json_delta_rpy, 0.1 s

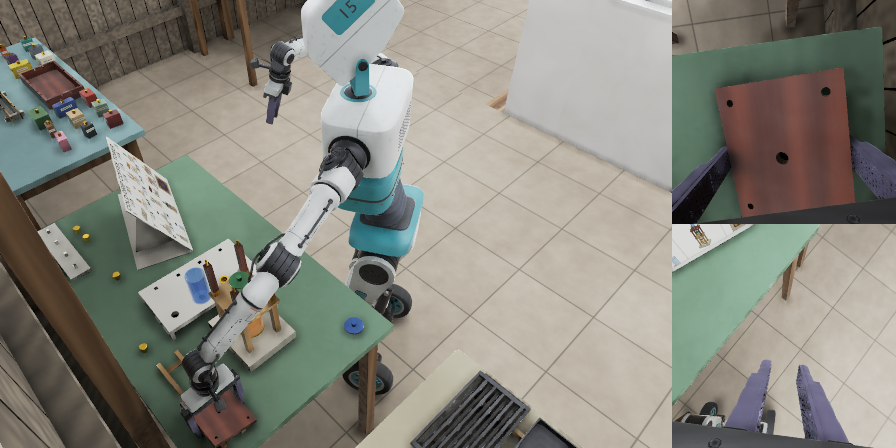R 435 -192 1027, 26 0 -97, 0 -100 0, 32. L 252 749 738, 0 -1 -100, 49 87 -1, 127. Base. Camera -268 1261 2112, 22 -66 -72, -96 -29 -3

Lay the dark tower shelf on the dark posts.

{"left": {"position": {"x": 0.0, "y": -0.1, "z": 3.2}, "grip": 0.95}}
